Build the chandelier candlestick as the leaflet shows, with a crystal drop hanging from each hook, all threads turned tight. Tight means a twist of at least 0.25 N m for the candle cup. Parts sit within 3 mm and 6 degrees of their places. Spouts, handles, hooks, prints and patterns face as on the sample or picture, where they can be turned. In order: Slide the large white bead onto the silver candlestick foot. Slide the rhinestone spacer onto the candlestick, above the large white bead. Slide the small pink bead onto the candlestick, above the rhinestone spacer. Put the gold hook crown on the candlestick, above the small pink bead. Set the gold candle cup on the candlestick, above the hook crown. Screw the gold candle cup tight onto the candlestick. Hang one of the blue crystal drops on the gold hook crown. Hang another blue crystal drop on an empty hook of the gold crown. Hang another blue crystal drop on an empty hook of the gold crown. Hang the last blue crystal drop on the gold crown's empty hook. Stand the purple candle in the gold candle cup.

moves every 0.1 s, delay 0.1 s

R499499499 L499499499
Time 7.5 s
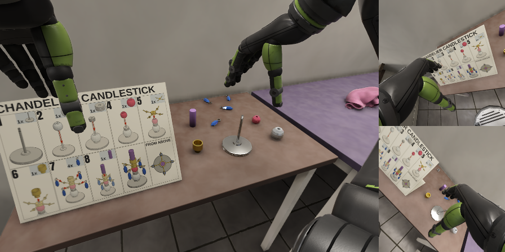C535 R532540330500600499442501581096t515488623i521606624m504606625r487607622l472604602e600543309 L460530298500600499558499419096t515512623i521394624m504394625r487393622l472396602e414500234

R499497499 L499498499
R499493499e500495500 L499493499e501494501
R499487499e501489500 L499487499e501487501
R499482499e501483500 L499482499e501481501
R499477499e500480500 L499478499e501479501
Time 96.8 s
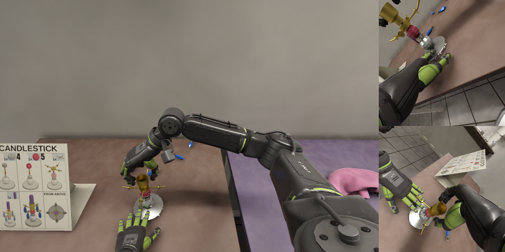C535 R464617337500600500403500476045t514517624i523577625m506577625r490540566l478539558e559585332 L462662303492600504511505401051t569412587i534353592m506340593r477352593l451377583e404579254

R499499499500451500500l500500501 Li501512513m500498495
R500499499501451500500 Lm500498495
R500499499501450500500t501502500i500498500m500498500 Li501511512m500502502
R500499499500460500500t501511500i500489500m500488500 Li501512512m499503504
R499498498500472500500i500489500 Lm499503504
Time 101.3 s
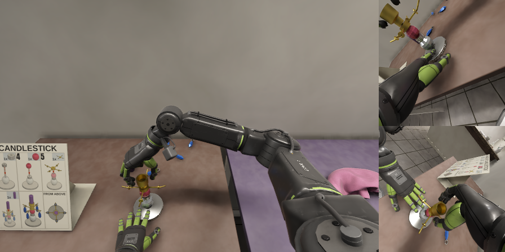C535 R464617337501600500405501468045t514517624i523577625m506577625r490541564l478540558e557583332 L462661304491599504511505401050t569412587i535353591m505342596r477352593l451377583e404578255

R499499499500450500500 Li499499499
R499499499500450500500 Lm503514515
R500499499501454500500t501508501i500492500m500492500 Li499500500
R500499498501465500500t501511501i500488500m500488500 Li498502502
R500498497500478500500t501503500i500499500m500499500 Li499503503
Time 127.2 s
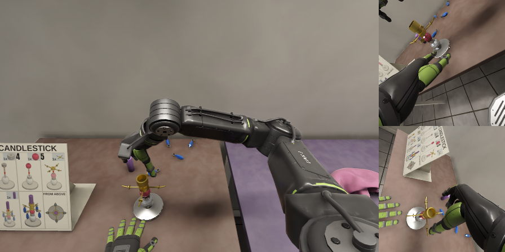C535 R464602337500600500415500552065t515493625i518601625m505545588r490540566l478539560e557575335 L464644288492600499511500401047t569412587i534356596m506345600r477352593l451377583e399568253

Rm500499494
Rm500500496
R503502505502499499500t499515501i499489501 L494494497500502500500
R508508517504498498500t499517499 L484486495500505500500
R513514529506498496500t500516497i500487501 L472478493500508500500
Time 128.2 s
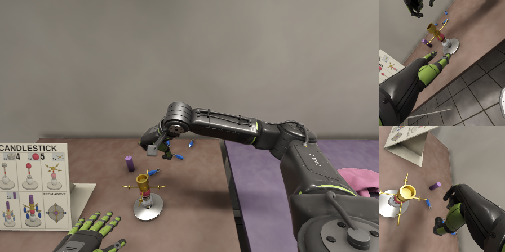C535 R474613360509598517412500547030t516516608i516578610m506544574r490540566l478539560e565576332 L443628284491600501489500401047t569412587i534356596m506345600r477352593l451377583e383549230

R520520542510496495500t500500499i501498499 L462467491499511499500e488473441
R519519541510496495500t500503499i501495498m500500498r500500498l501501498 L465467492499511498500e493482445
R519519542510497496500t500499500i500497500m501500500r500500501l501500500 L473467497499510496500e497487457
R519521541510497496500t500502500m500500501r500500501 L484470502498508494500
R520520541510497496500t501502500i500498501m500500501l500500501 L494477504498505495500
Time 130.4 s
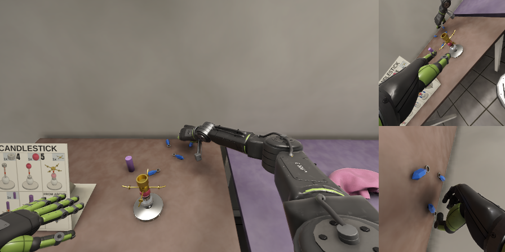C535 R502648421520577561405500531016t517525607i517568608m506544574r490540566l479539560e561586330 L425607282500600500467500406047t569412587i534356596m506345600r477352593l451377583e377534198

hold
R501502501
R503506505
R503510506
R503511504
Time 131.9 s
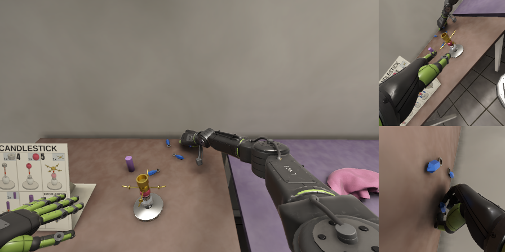C535 R504658424520577561405500531016t517525607i517568608m506544574r490540566l479539560e554590331 L425607282500600500467500406047t569412587i534356596m506345600r477352593l451377583e377534198

hold
Ri500495500
Ri500495500
Rt500497500i500495500
Rt500498500i500499500
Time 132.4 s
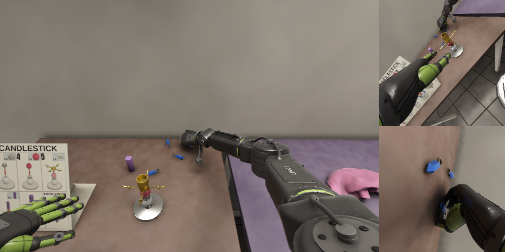C535 R504658424520577561405500531008t517530607i518562608m506544574r490540566l479539559e554590331 L425607282500600500467500406047t569412587i534356596m506345600r477352593l451377583e377534198

Rt500502499i500498499m500500499r500500498l500500499
Rt501505498i501496498m500500497r500500497l500500497
hold
R501493498m500500497r500500497
R501483498t500503499m500500497r500500497l501500498
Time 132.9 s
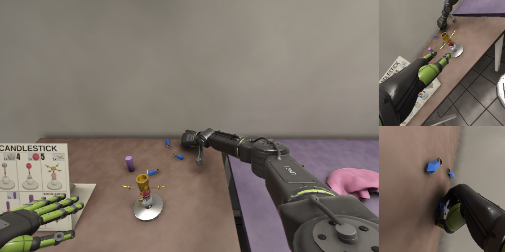C535 R504658424520577561405500531006t518531606i518560607m506544572r490540564l479539557e554590330 L425607282500600500467500406047t569412587i534356596m506345600r477352593l451377583e377534198

R498470494t499502500m500500497l501501498
R496460486t499500500i500497499m500500497r500501497l500501498
R494455477
R492455469501501500500
R490459462502501499500t500501499r500501500
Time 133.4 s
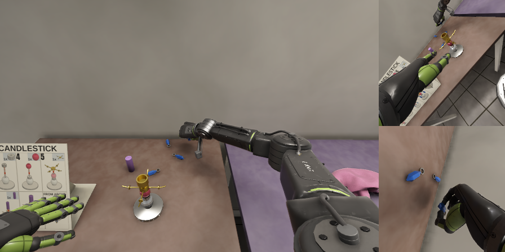C535 R502640417520576562405500531006t518531607i518560608m506544568r490541560l479540554e565584330 L425607282500600500467500406047t569412587i534356596m506345600r477352593l451377583e377534198

R489462459t500502499
R489465458502500499500
R488466457t500503498i501496498m500500499r500501499l500500499
R487468455502500499500t500504498i501495498m500501498l500501499
R485471454504499499500r499501498l500501498e504493500
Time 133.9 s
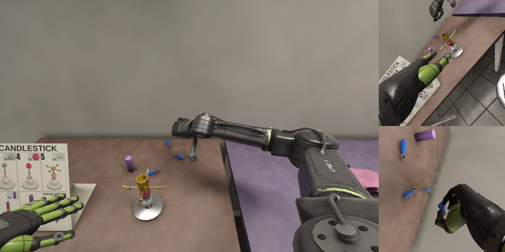C535 R496621396522573565405500532005t518532607i518560608m507544567r490542560l478540554e577579327 L425607282500600500467500406047t569412587i534356596m506345600r477352593l451377583e377534198

R483477451506498498500m500500498
R481482450507497497500t499503498m500500499
R479488449508496497500
R478492448510496497500
R477495448511495497500
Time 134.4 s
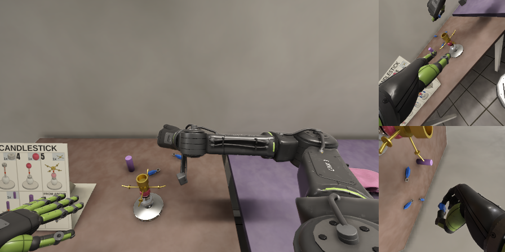C535 R487610371521563575404500527005t518532607i518560608m507544565r490542558l478541552e576578327 L425606282500600500467500406047t569412587i534356596m506345600r477352593l451377583e377534198

R477496448511494497500e472518505
R478496448511495497500e468518506
R478496448511495497500e461520504
R478497448511495498500e457523501
R479499448512495498500e454525497
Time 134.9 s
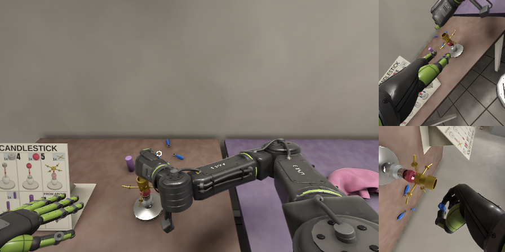C535 R474608344515545588402500517005t518532607i518560608m507544565r490542558l478541552e561588330 L425607282500600500467500406047t569412587i534356596m506345600r477352593l451377583e377534198

R481505450512494498500t500502499i501496499e456525493
R483514451513494498500t500502498e459527488
R487525455512494499500t500503498e470530482
R491535461511494500500i500495498r500500499e487537474
R495538469510495500500t499502499i500496498e503539469
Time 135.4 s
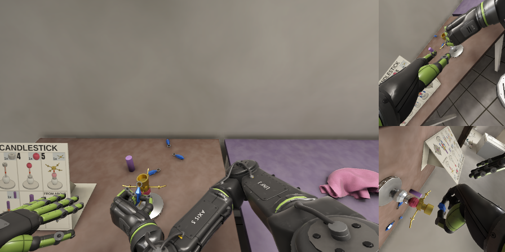C535 R465615319506524597400500507005t518532607i519560608m507544565r490542558l478541552e540603325 L425607282500600500467500406047t569412587i534356596m506345600r477352593l451377583e378534199

R497535476509496500500m500500501r500500501e506530474
R499523485506497500500t499501499i501497499l501500501e503515485
R500510493502498500500m500499502r500499502l501499502
hold
Ri500496498m500500502
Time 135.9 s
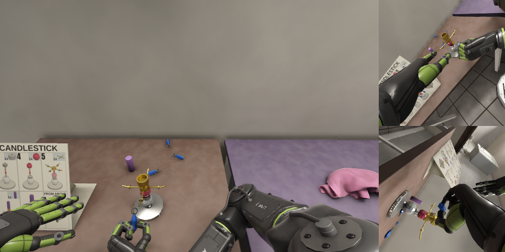C535 R463628311501514599400500501005t518532607i518560608m507544566r490542559l479541554e540616314 L425607282500600500467500406047t569412587i534356596m506345600r477352593l451377583e378534199

hold
hold
hold
R502499502
hold
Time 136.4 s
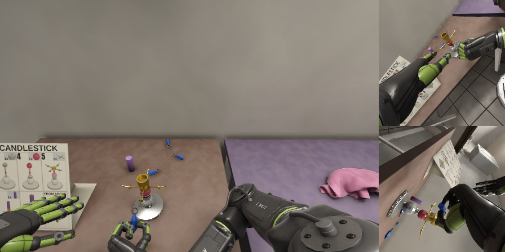C535 R463628311501514599400500501006t518532607i518560608m507544568r490541560l479540554e540616314 L425607282500600500467500406047t569412587i534356596m506345600r477352593l451377583e378534199

R502499501
hold
hold
R502504504
R503508508
R503507508
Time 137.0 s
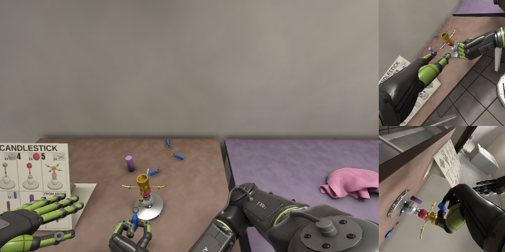C535 R463628312501514599400500501006t518532607i518560608m507544568r490541560l479540554e541615315 L425607282500600500467500406047t569412587i534356596m506345600r477352593l451377583e378534199

R502505507
R501504507
R501503508
R501502509
R501503509
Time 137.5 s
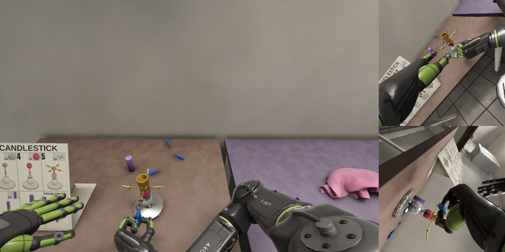C535 R464632316501514599400500501006t518532607i518560608m507544568r490541560l479540554e544614316 L425607282500600500467500406047t569412587i534356596m506345600r477352593l451377583e378534199

R501503506
R501504504
R501504504
R501505505
R501504507
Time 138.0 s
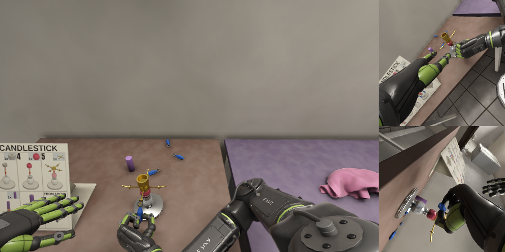C535 R464634320501514599400500501006t518532607i518560608m507544568r490541560l479540554e546613317 L425607282500600500467500406047t569412587i534356596m506345600r477352593l451377583e378534199

R501504507i501497499r500500501
R501502504t500500499i500499500r500500501
R501500501t500499500i500501500r500500499
R501499500t500496501i499503500r500500499
Rt500495501i499505500
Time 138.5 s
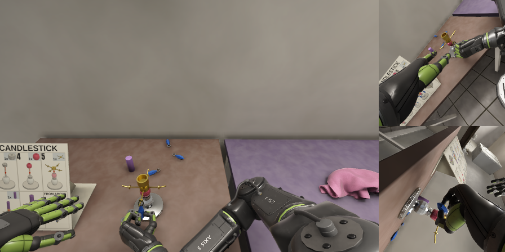C535 R464636323501514599400500501006t517531607i518560608m507544568r490541560l479540554e547612317 L425607282500600500467500406047t569412587i534356596m506345600r477352593l451377583e378534199

Rt500492500i499510500m500500503r500500502l500500502
Rt500495500i499507500m500499505l500499504
Rt500498499
Rm500500503r500500502
Rm500500502r500500502l500500502
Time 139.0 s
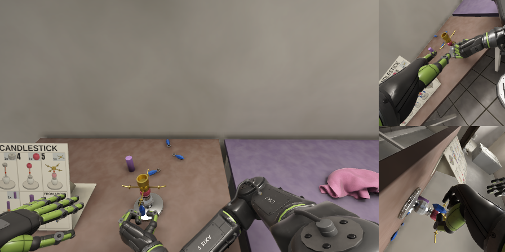C535 R464636323501514599400500501018t517523607i517570608m507543572r490541562l478539557e547612317 L425607282500600500467500406047t569412587i534356596m506345600r477352593l451377583e378534199

Rr500500502
R501498497r500500502
R500489486
R501478476499501500500i500499499r500499502e487504497
R504465487495503500500t500501500l501500500e489497503
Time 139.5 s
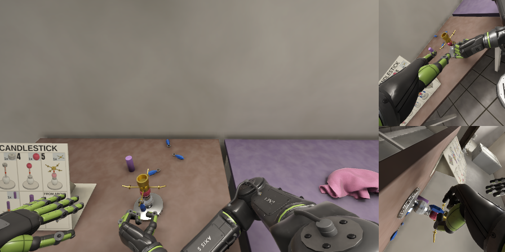C535 R464634321501514599400500501018t517524606i517570608m506543574r490541565l478539559e547613317 L425607282500600500467500406047t569412587i534356596m506345600r477352593l451377583e378534199

R508456508491506500500i500499500e496489511
R511453525489508501500e502482516
R512455534488509501500e506477518
R513457538488509501500e508474518
R513459538488509502500e508474517
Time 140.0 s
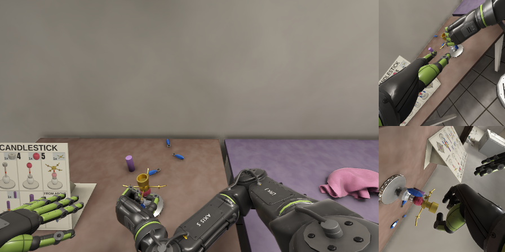C535 R468616324510527596401500510016t517525606i517569608m506543574r490540566l479539559e545606323 L425606282500600500467500406047t569412587i534356596m506345600r477352593l451377583e378534199

R512464537487511503500
R510471536487513503500
R509482533488514504500
R507492528489514504500
R506499525490515504500
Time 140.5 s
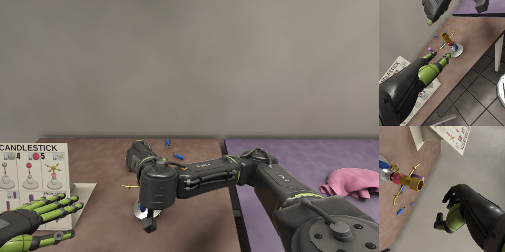C535 R474598343526549583405500530016t517525606i517569608m506543574r490540566l479539559e547595329 L425606282500600500467500406047t569412587i534356596m506345600r477352593l451377583e378534198

R505505522491516505500
R505509520492517505500
R505512519492516505500
R505513518492516506500
R506513518493517506500
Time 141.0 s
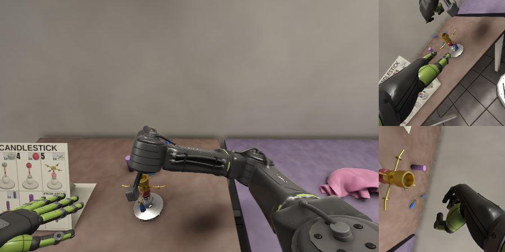C535 R478602356544567560419500559016t517525606i517569608m506543574r490540566l479539559e544597328 L425606282500600500467500406047t569412587i534356596m506345600r477352593l451377583e378534198

R505514517494516506500
R505514517494516507500
R506514518495516508500e496503498
R506514518495516508500
R506514518495516508500
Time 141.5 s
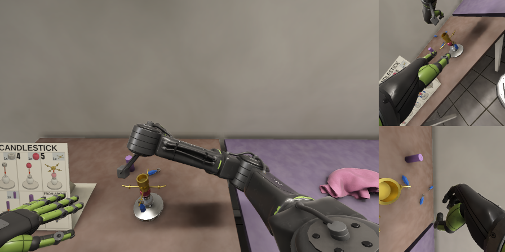C535 R481610365549579536441500581016t517525606i517569608m506543574r490540566l479539559e541600327 L425606282500600500467500406047t569412587i534356596m506345600r477352593l451377583e378534198

R506513518496516508500
R506514518497517509500
R506514517497517509500
R506514517497516509500
R507514517498516509500
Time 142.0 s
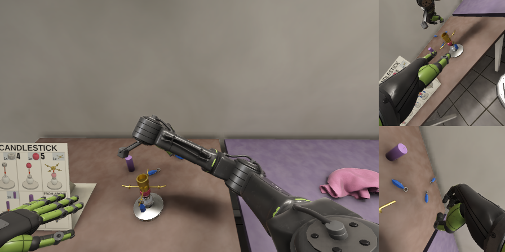C535 R483619374544589514469500595016t517525606i517569608m506543574r490540566l479539559e538602325 L425606282500600500467500406047t569412587i534356596m506345600r477352593l451377583e378534198

R507514517499516510500
R507514517499516510500
R507514517500516509500
R507514516501516509500
R507514516501517510500
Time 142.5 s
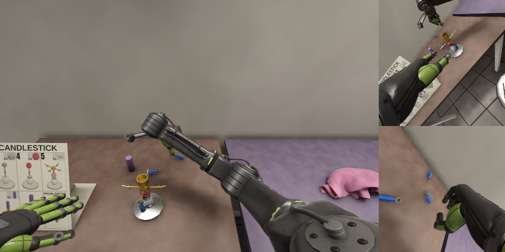C535 R486628383530595500499500600016t517525606i517569608m506543574r490540566l479539559e536604323 L425606282500600500467500406047t569412587i534356596m506345600r477352593l451377583e378534198

R507514516501516510500
R507515516502516509500
R507516516503517509500
R507518515503517509500
R507521514504515509500
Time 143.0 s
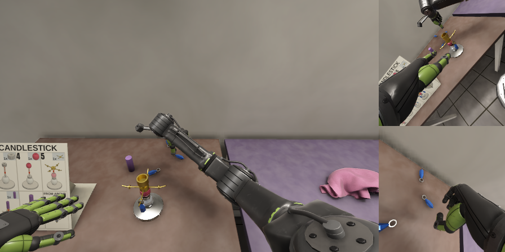C535 R489636392512599496530500595016t517525606i517569608m506543574r490540566l479539559e533606322 L425606282500600500467500406047t569412587i534356596m506345600r477352593l451377583e378534198

R506525512504513508500
R505525510503511506500
R503515505
hold
R500499499501500500500
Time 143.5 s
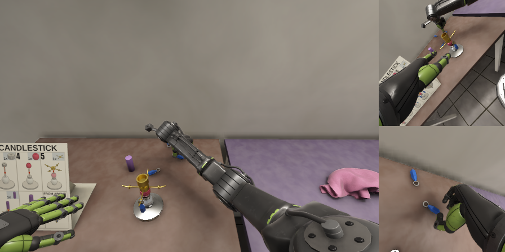C535 R491649398500600499550501587016t517525606i517569608m506543574r490540566l479539559e530608320 L425606282500600500467500406047t569412587i534356596m506345600r477352593l451377583e378534198

hold
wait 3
R500498499
R500498498
hold
hold
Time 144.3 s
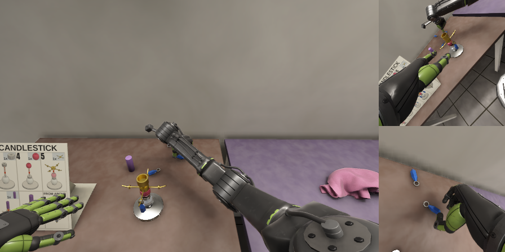C535 R491648398500600500549500587016t517525606i517569608m506543574r490540566l479539559e530608320 L425606282500600500467500406047t569412587i534356596m506345600r477352593l451377583e378534198

hold
R500504500
R500509501500501500500
R500512501e497497501
R500513500
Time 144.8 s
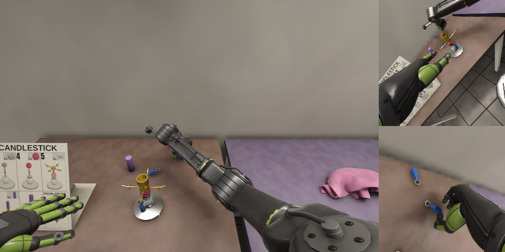C535 R491651399500600500550500586016t517525606i517569608m506543574r490540566l479539559e530608320 L425606282500600500467500406047t569412587i534356596m506345600r477352593l451377583e378534198

R501513500
R500514499
R501511499
R500507499
hold
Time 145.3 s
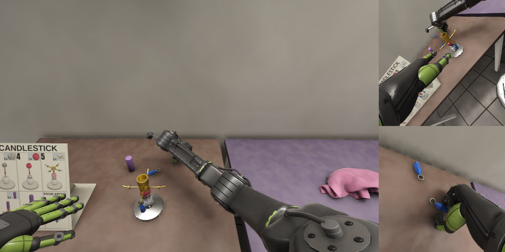C535 R491659399500600500550500586016t517525606i517569608m506543574r490540566l479539559e529609319 L425607282500600500467500406047t569412587i534356596m506345600r477352593l451377583e378534198

R500500499
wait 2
Rt500504500i500495500
hold
Rt500504500i501495500
Rt500503500i500495500
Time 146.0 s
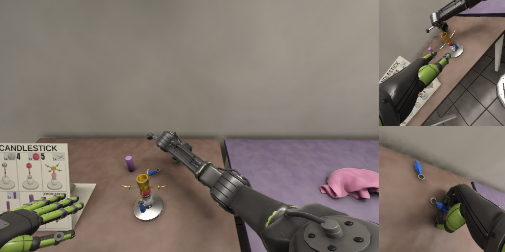C535 R490659399500600500550500586011t517528606i518564607m507543574r490540566l479539559e529609319 L425607282500600500467500406047t569412587i534356596m506345600r477352593l451377583e378534198

Ri500495500
R501499499t500502500
Rt500499500i500500501
Rt500501499i500498499m500500499r500500499l500500499
R501498499t500502498i500497498m500500497r500500497l500500497
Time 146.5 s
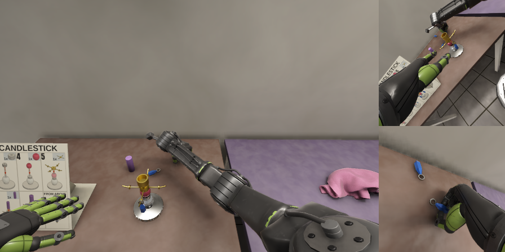C535 R490659399500600500550500586008t517529607i518561608m507543574r490540566l479539559e529609319 L425607282500600500467500406047t569412587i534356596m506345600r477352593l451377583e378534198

R501489499
R501477497501500501500t501504499i501496499m500500497r500500497
R501469488503498505500m500500497r500500497l501501498
R502468478504495509500m500500497l501501498
R503474471506493512500m500500497r500500497l501501498
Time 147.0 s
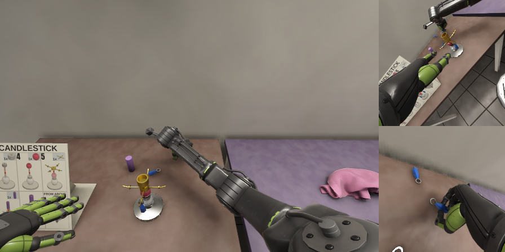C535 R491650396495600503548500587006t518531606i518560608m507543569r490540562l479540556e533610318 L425607282500600500467500406047t569412587i534356596m506345600r477352593l451377583e378534198

R503482466507493515500m500500497l500500498
R502489464506493516500
R502492465506492516500m500501498r500501498l500501498
R502494466505492516500e538513474
R503494465505492516500
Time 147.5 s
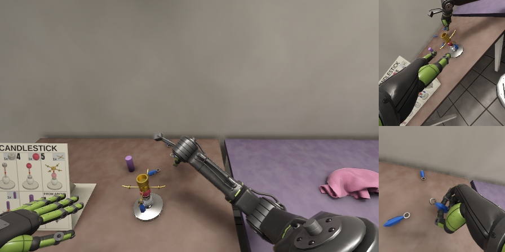C535 R490642379468594513536500593005t518532606i519560608m507544566r490541558l479541553e552621307 L425607282500600500467500406047t569412587i534356596m506345600r477352593l451377583e377534198

R502494465505492516500m500500499r500501499
R502494465504492517500
R502495466504492517500
R502495466504492517500
R502495467503492517500
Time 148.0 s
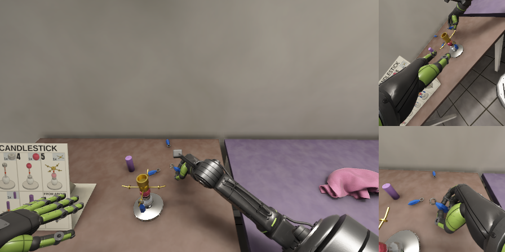C535 R490639361440579513522500598006t518532607i519560608m507544565r490542557l479541552e571626290 L425607282500600500467500406047t569412587i534356596m506345600r477352593l451377583e377534199

R502495467502492517500
R502495467502492517500
R502495467502492516500
R502495469501493516500
R501495473501494514500
